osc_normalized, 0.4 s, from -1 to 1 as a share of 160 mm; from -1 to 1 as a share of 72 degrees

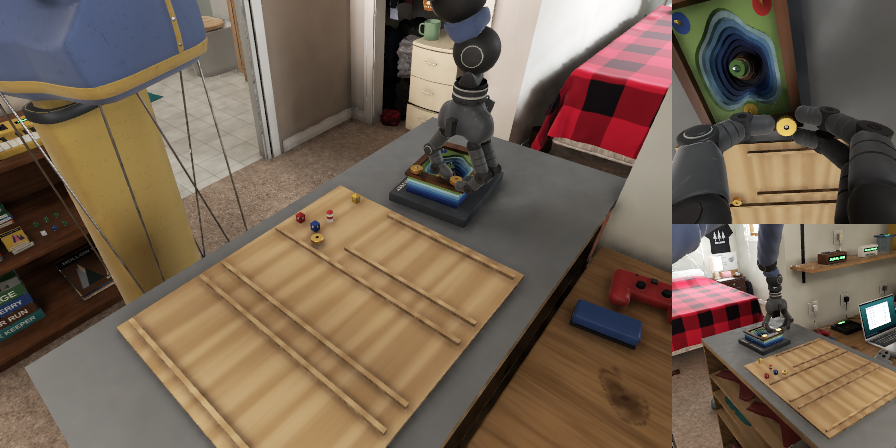R 845 42 939, 0 1 -100, 90 -43 0, 23, tips 0 -23 159, 15 22 160, -15 23 160. Camera 953 -728 1438, -35 69 -63, 91 42 -4

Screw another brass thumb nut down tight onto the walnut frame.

[0.001, 0.000, 0.001, 0.001, -0.001, 0.019, 0.78, 0.000, -0.016, 0.000, 0.000, -0.029, -0.006, 0.000, 0.000, 0.000]
